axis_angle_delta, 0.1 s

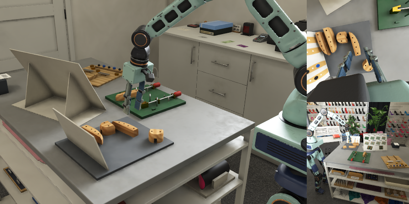R 543 293 126, 20 3 -98, 13 -99 0, 47. Base. Camera -363 962 638, 70 -59 -40, -65 -76 1

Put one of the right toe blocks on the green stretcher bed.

position: -0.3 0.8 -2.1; rotation: 0.00 0.00 1.00 1.0
base: 0.0 0.0 0.0
